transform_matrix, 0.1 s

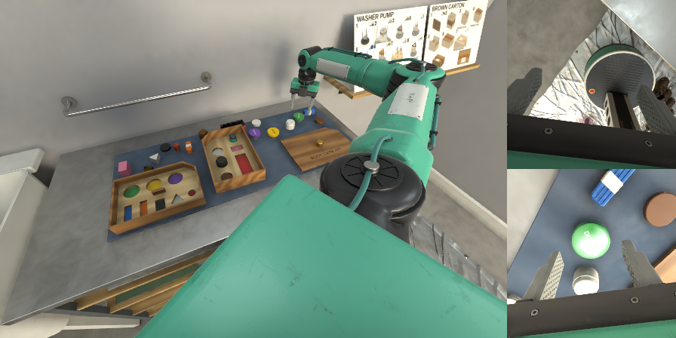R 427 -798 75, 0 -1 -100, -96 -29 0, 68. L 447 306 345, 0 0 -100, 0 -100 0, 110. Base. Head -50 50. Camera 90 -70 566, 42 -48 -77, -76 -64 -1
right matrix: 0.294 -0.956 -0.002 0.427 -0.956 -0.294 -0.009 -0.798 0.008 0.005 -1.000 0.075; gripper: 0.068
left matrix: 1.000 0.001 0.002 0.447 0.001 -1.000 0.002 0.306 0.002 -0.002 -1.000 0.345; gripper: 0.110
base: 0.000 0.000 0.000
head: -0.870 0.875

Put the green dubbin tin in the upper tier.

right matrix: 0.293 -0.956 -0.001 0.429 -0.956 -0.293 -0.009 -0.797 0.008 0.004 -1.000 0.060
left matrix: 1.000 0.001 0.002 0.447 0.001 -1.000 0.001 0.306 0.002 -0.001 -1.000 0.345
